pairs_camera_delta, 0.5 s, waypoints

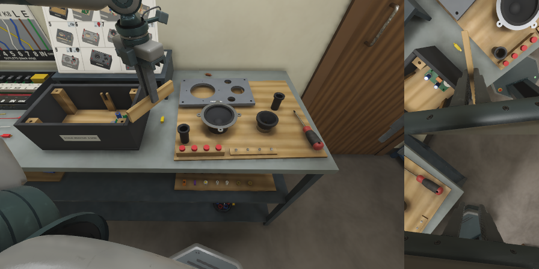R 463 20 430, 0 64 76, 50 66 -56, 32. L -153 -115 547, 1 64 76, 82 43 -37, 11. Base. Camera 1322, 0 -64 -77

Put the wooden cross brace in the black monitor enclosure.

R: position x=+0 y=+0 z=+0 | L: position x=-206 y=-40 z=-2 rotation rx=-0.3 ry=-18.7 rz=-22.1 grip=-10 | base forward=+0 left=+0 turn_left=+0.0
